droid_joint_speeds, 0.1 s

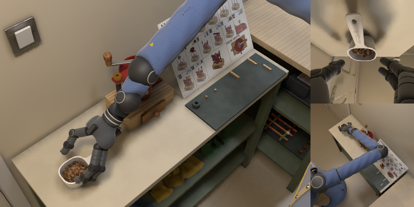R joints 87 28 -116 106 -13 -14 -2, 765 160 85, 30 70 -65, -92 39 -1, 96, tips 0 -60 177, 15 59 178, -15 58 178. Torso joints 710. Base. Camera 243 515 1095, 34 -53 -78, -84 -55 0

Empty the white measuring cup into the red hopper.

[-0.13, -0.02, -0.02, -0.10, 0.08, 0.00, -0.11, 0.37, 0.000, 0.000, 0.000, 0.000, 0.000, 0.000, 0.000, 0.000, 0.000, 0.001, 0.000, 0.000, 0.00]
